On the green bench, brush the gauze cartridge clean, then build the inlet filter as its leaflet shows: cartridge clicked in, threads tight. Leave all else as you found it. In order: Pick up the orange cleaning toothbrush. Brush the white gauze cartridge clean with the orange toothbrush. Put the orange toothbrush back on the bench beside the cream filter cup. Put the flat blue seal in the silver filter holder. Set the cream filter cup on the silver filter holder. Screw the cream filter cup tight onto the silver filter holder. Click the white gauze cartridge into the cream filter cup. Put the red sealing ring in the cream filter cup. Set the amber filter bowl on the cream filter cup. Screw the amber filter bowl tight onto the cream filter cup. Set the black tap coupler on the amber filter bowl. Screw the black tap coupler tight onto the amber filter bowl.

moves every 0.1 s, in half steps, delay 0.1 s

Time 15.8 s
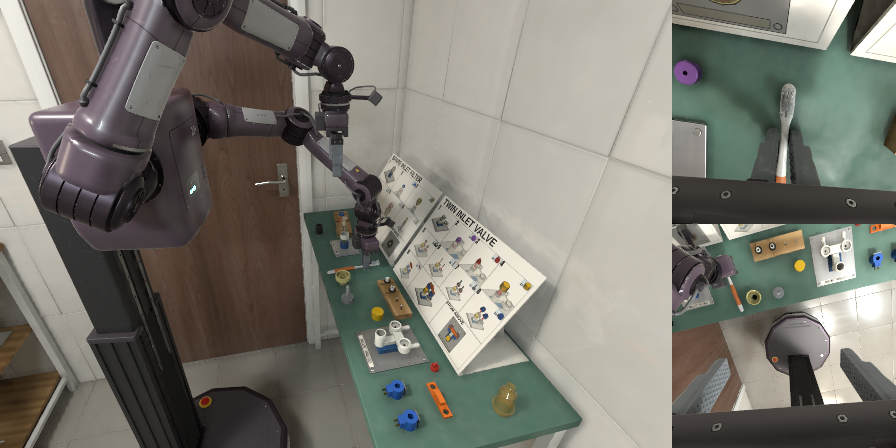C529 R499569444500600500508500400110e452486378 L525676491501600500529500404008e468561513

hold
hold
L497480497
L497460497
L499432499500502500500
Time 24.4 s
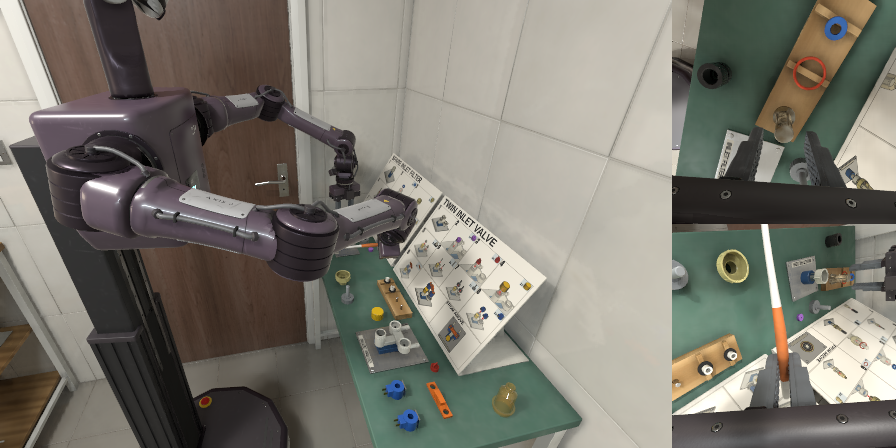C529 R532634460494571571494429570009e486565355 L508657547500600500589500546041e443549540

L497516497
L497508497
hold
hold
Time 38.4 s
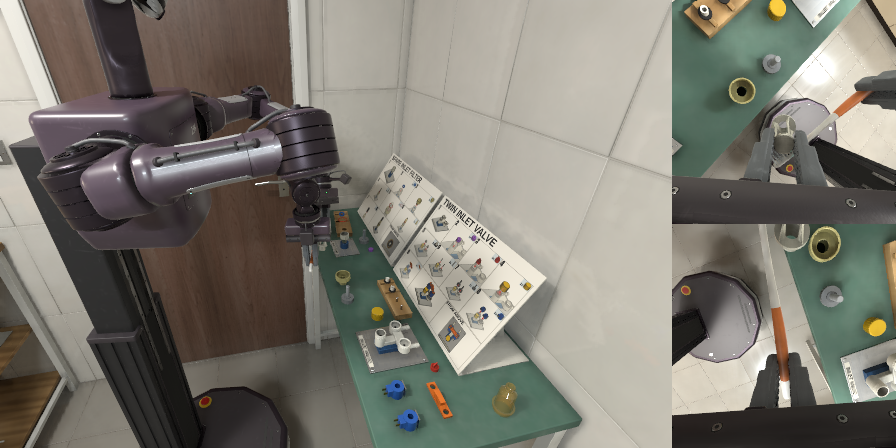C529 R484635439505600500600495496009e487535372 L490630470504592460440470426019e432550545

R496502457 L494500500499478511500
R498502489500506497500 L496498498499474511500
R499500523 L497498497499474511500
R496498504500506500500 L496500498498474513500
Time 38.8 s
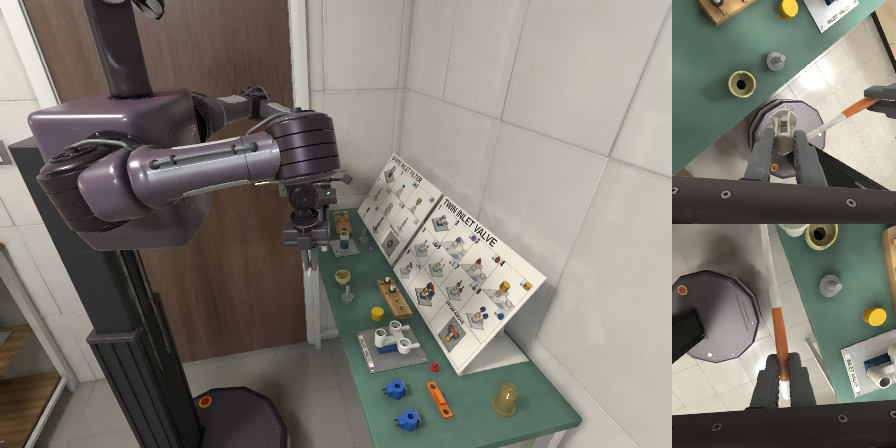C529 R484636436507600500600493493009e487535369 L490630470504591460455466417019e432550545

R493498474 L497500500498472513500
R495498491501504499500 L497498497499472514500
R498496521e496498531 L497498494501472513500
R497496506500504497500 L497498497499472511500
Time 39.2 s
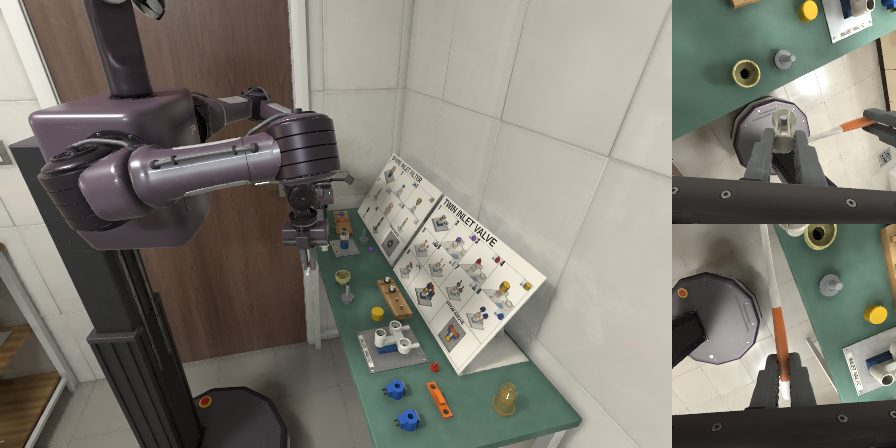C529 R483636436507600501599493490009e487536369 L489630470503591460478461411019e432551545

R493496477 L497498503498472513500
R495496494 L497498500498472513500
R499496523500504500500 L497498494499474511500
R496498504 L497500497499474511500
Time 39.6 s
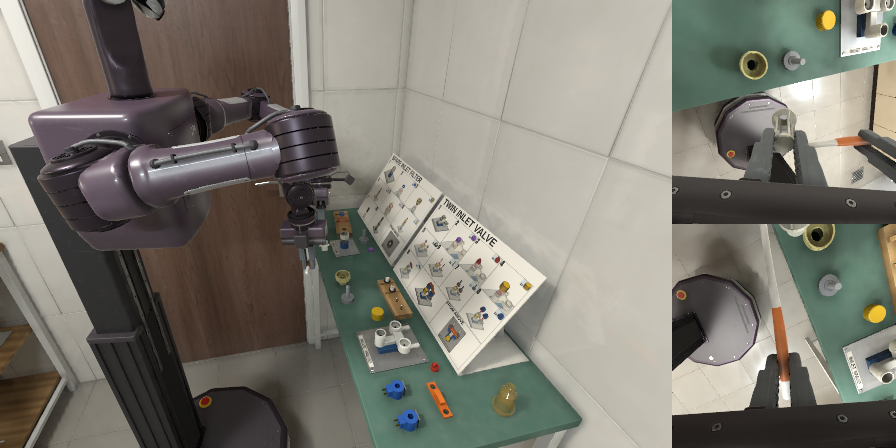C529 R482635436508600500599492489009e487535369 L489630470503591459501459409019e432551545

R493500474500504497500 L497500500498472513500
R496502490 L497498497498472513500e504498499
R499502520501504499500 L497496494501472513500
R497504503 L497498497501472513500
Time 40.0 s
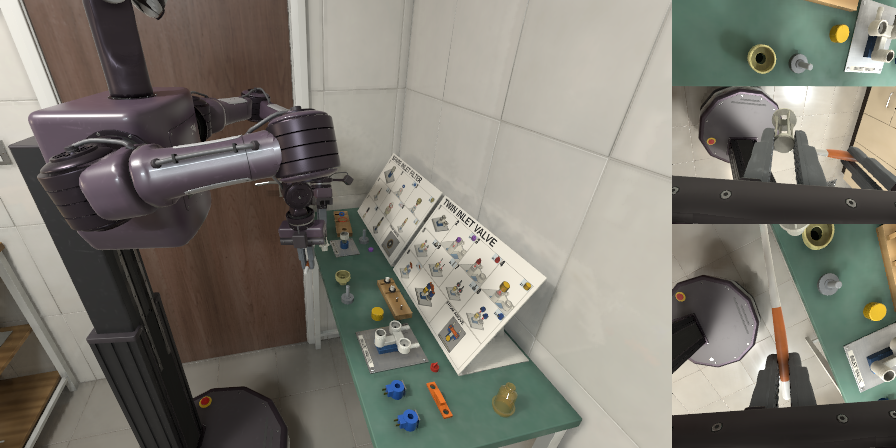C529 R482635436509600500599491488009e487535370 L489630470503591459525460412019e431552545

R493504471500504500500 L497500500499474511500
R496502490 L497498500498486507500
R500500521 L497498497500496503500
R498498504499502499500
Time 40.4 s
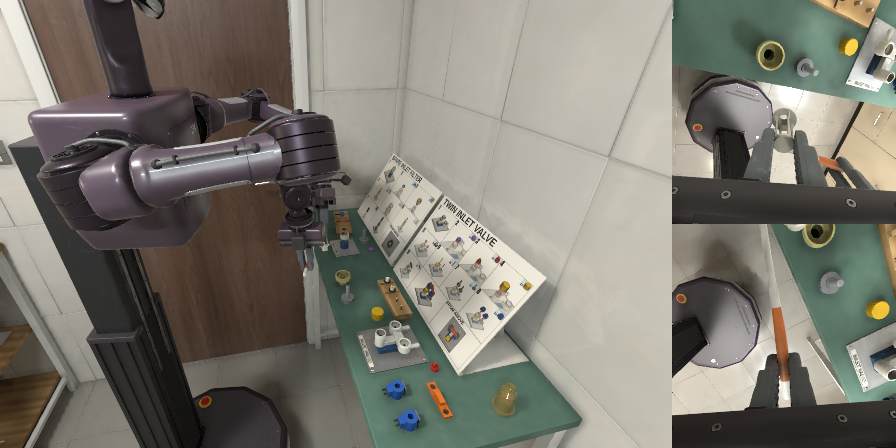C529 R481636436509600500599491486009e487536370 L490630470503591459540462417019e432552545

R496498471e501492477
R498496480
R500494506
R489496515
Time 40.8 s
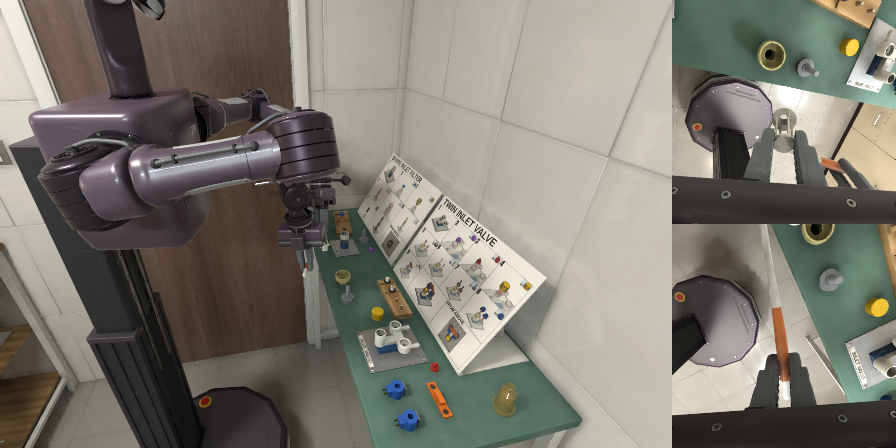C529 R481636435509600500599491486009e487535369 L490630470503591460541462417019e432552545

R478500509
R473502503
R476502500
R485500498
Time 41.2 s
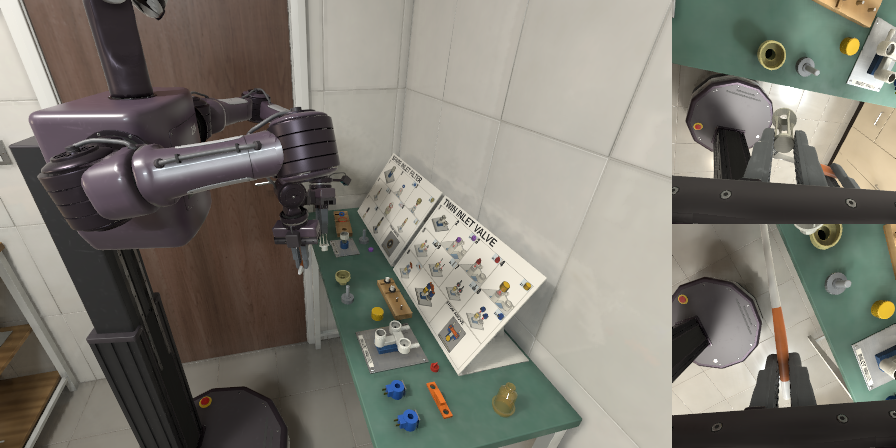C529 R477636437510600500598490485009e487536373 L489630471503591459541462417019e432552545

hold
hold
hold
hold
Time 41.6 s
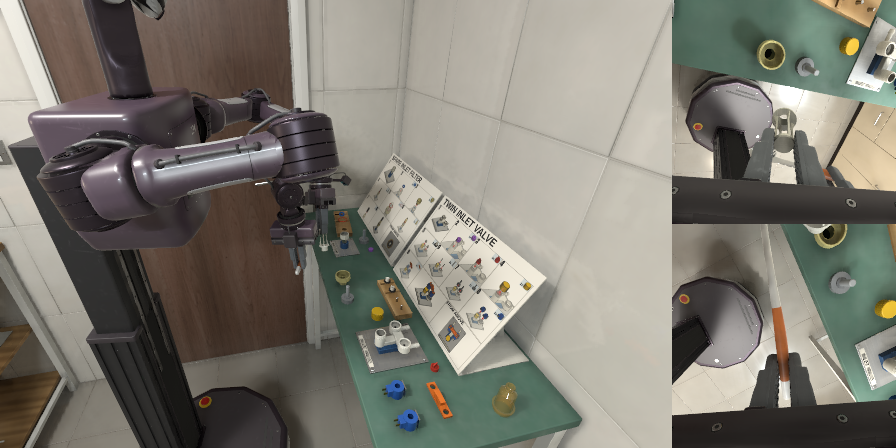C529 R476636437510600500598490485009e487536373 L489630470503591460540462417019e432552545

hold
R501500486 L496482504
R506500471501500501500 L495466510501502499500
R514500450 L492454510509514495500
R521500427500500503500e502490431 L489458502519528491500e519476491
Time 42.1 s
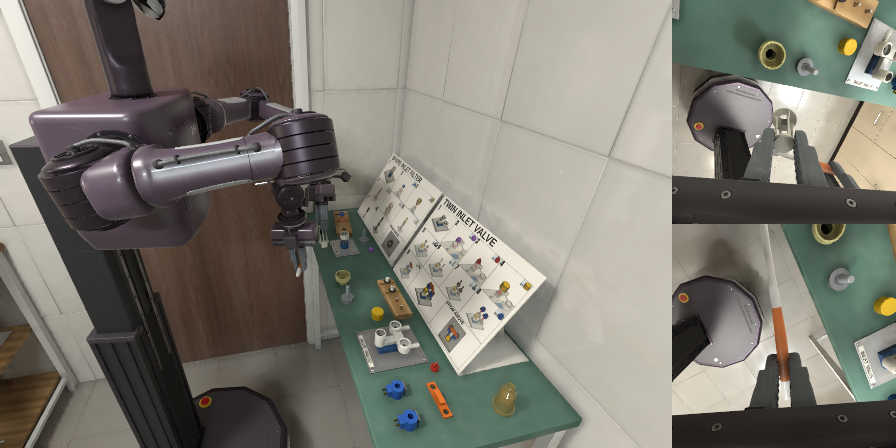C529 R477636434509600500598491485009e487536370 L489626472503591460540462417019e430551546

R527502414500500506500e497490416 L487496480530544489500e561482475
R527502408500500506500e490492409 L487538455537556488500e600486453
R529502407500500506500e485494409 L487554447539560492500e615472434
R527502408e479496411 L488550454536558495500e610458419
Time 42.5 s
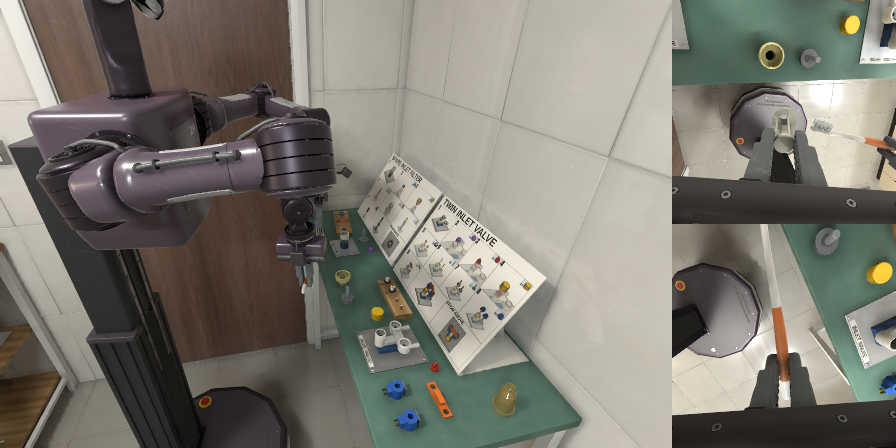C529 R482637417506600500599494485009e486534351 L487626468501598478508478403019e442547540

R527502408500500503500e473496414 L489538470527544497500e580462428
R524502411500500506500e469498418 L490522482517526498500e549480450
R523500418500500506500e467500428 L493508493507512499500
R522500426500500503500e468500440
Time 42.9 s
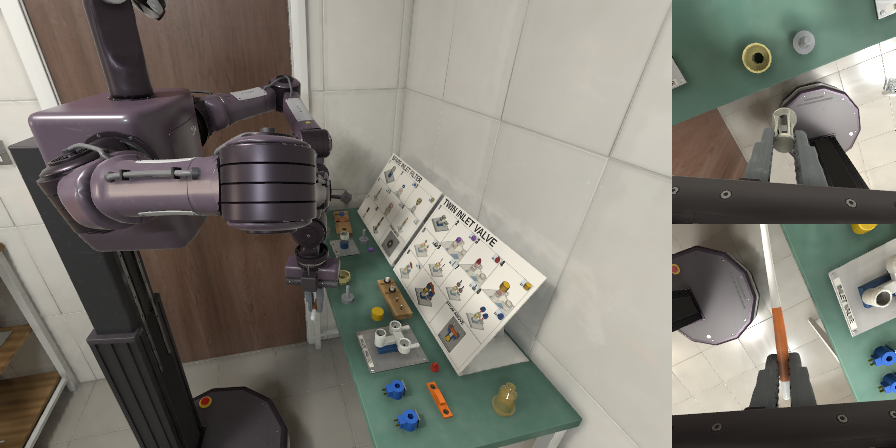C529 R489638396502600501599498485009e480533331 L485634461500600499475499403019e460540526

R517500447
R509500468499500501500 L499500501500500500500
R505500485
hold
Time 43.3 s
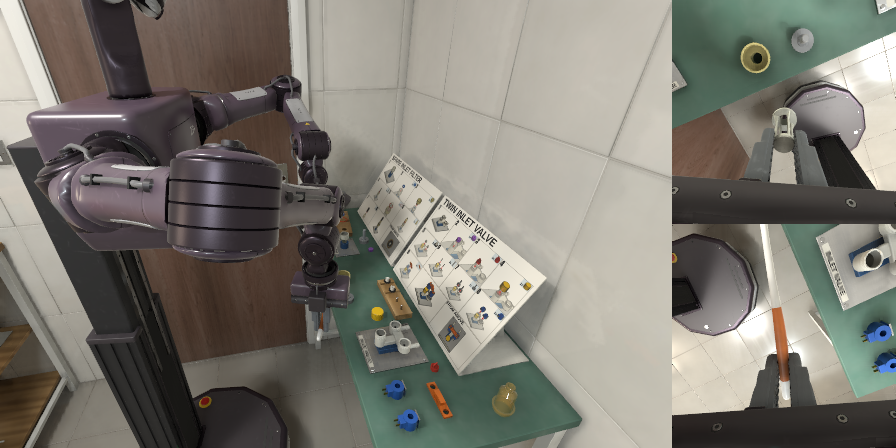C529 R493638384500600501599500486009e474533321 L485635461500600500473500404019e460540525

L497498500
R496498501
hold
hold
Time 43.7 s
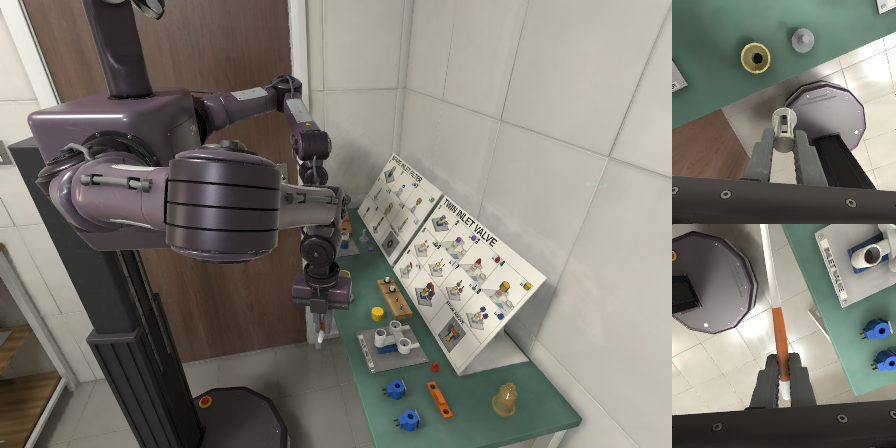C529 R493638383500600500599500485009e474533321 L485635461500600500473500404019e461540525

hold
L499500501
hold
hold
hold
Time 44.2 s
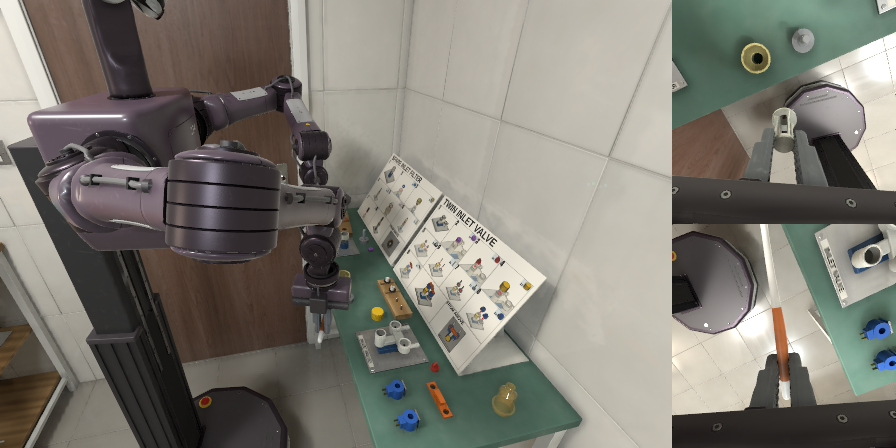C529 R493638383500600500599500485009e474533321 L485635461500600500473500404019e460540525

B500500502
B502499509
B504499518
B505498528
B507497537
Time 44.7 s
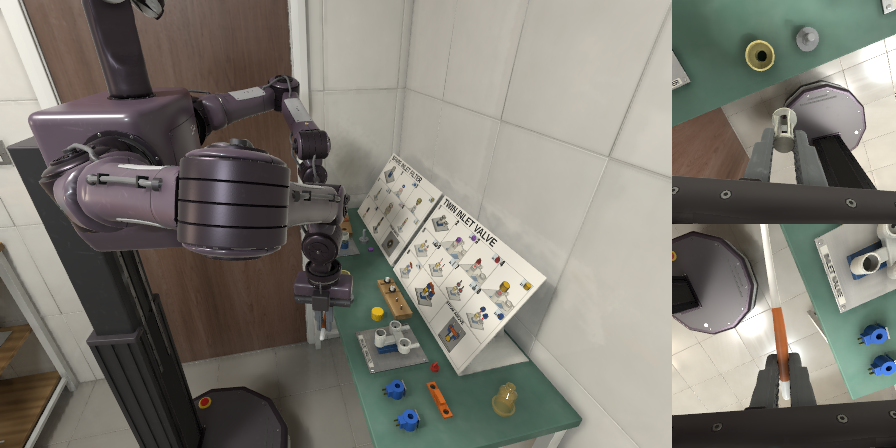C529 R494638386500600500599500488009e477533323 L484635463500600500476500403019e458540526

B509497545
B511497552
B512496559
B513495566
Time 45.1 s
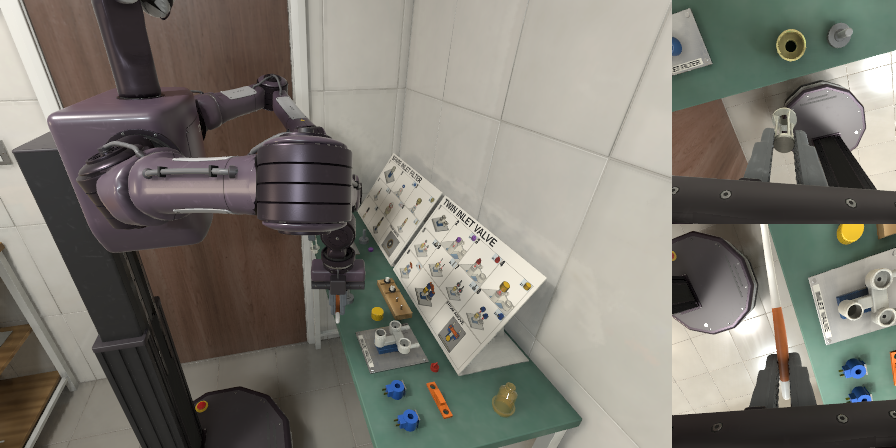C529 R502638399500600500600500502009e493533335 L481635474500600500489500401019e447540534

B514495571
B515496574
B515496577
B515495579
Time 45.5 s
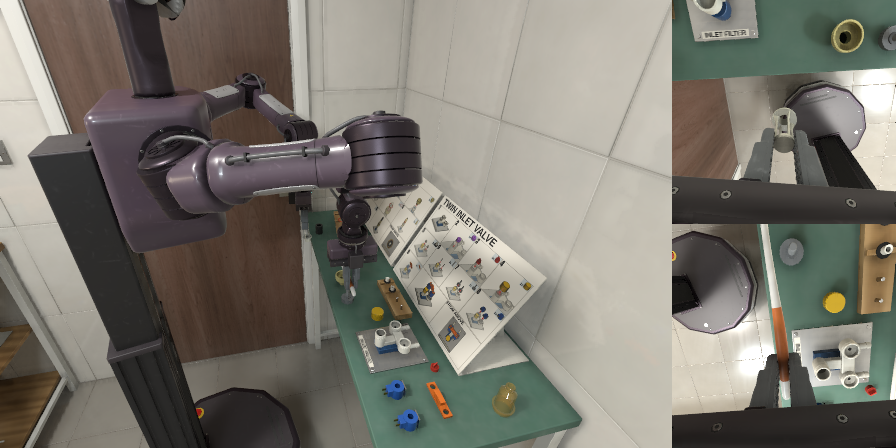C529 R510638422500600500597500523009e515533357 L474635491500600500511500401019e427540541

B516495579
B516495578
B515495576
B514495574
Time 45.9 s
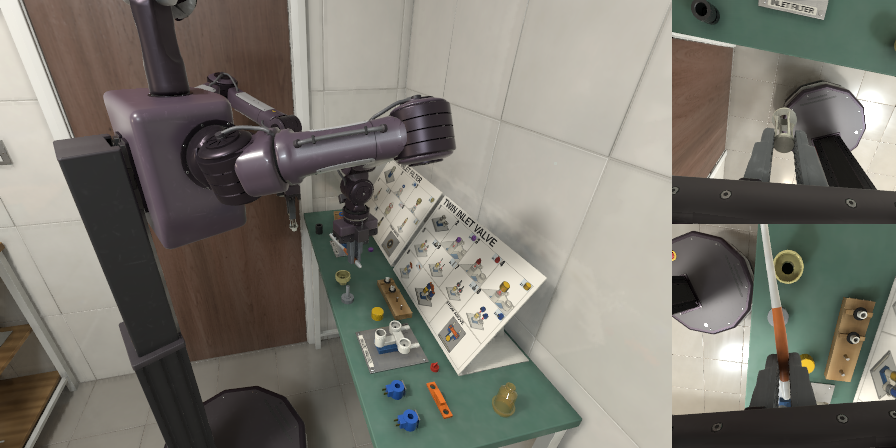C529 R512638449500600500589500546009e533533388 L460635508500600500534500406019e403540545

B514495570
B513496564
B511496557
B510497550
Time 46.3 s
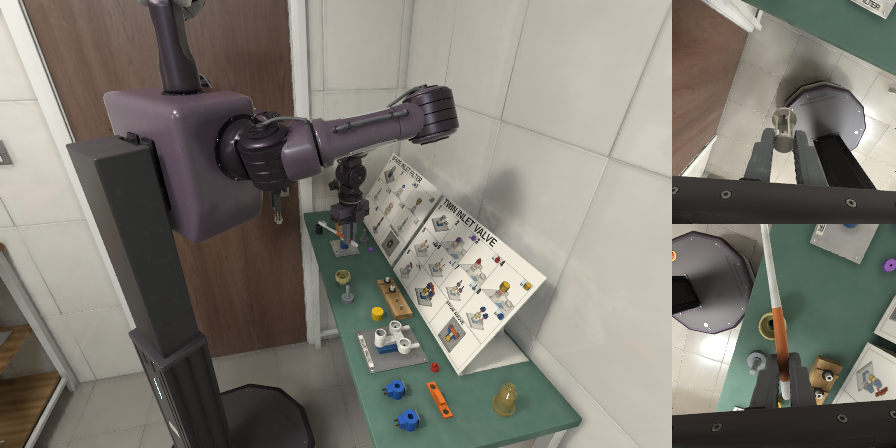C529 R509638473500600500577500564009e543533418 L446635519500600500554500416019e382540543

B509497543
B507497535
B505498526
B503499516
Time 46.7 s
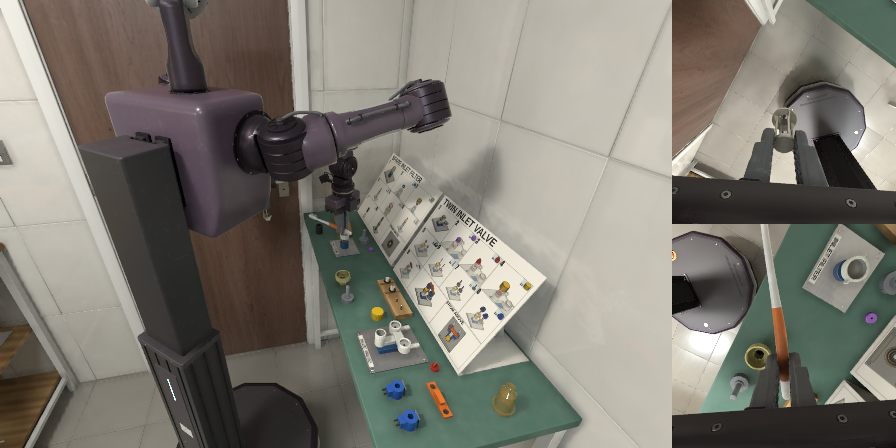C529 R504638488500600500567500574009e546533438 L435635525500600500565500424019e369540540

B501500507
hold
hold
hold
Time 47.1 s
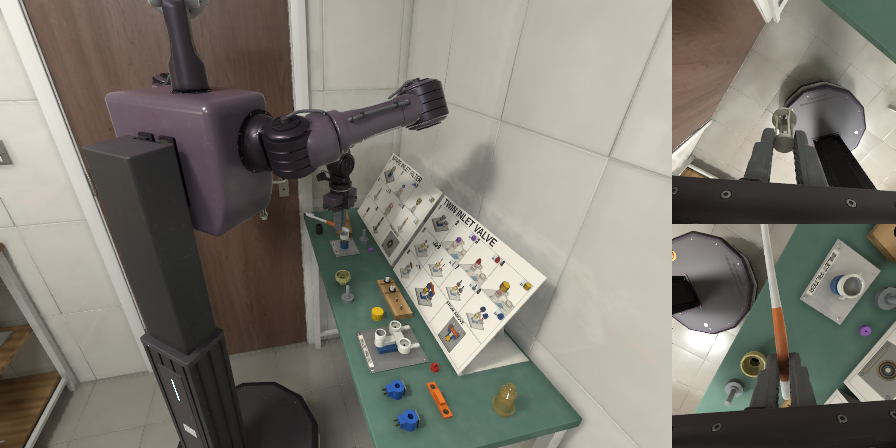C529 R503638491500600500565500576009e546533442 L433635526500600500567500426019e366540539

hold
hold
hold
hold
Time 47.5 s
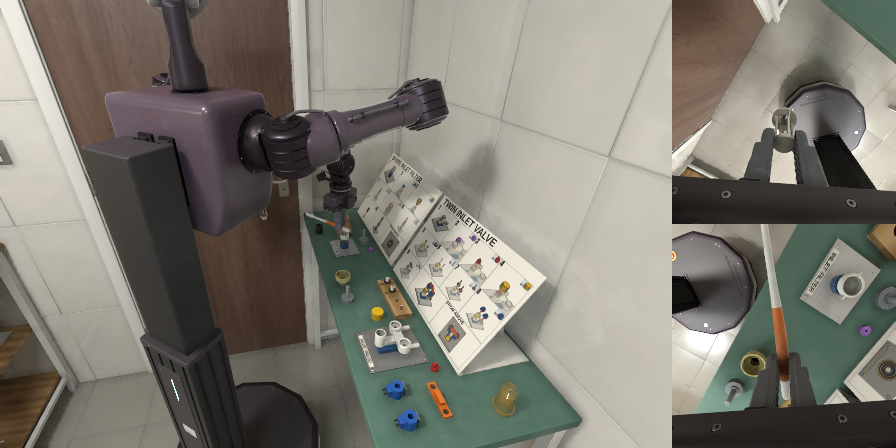C529 R503638491500600500565500576009e546533442 L433635526500600500567500426019e366540539

E499500
E486502
E461505
E428510
E397514
